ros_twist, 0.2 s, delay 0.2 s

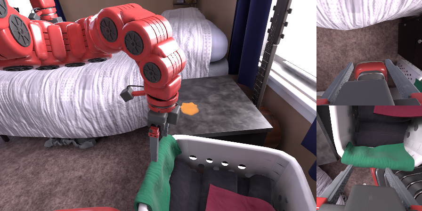R 170 -417 681, 6 12 -99, -94 34 -2, 80. L 593 -25 833, 0 0 -100, 0 -100 0, 80. Camera -163 -440 1040, 82 4 -57, -2 -100 -10

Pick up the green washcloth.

right_twist: {linear: {x: -0.002, y: -0.001, z: -0.009}, angular: {x: 0.00, y: 0.00, z: 0.00}}
right_gripper: {position: 0.080}
left_twist: {linear: {x: 0.000, y: 0.000, z: 0.000}, angular: {x: 0.00, y: 0.00, z: 0.00}}
left_gripper: {position: 0.080}
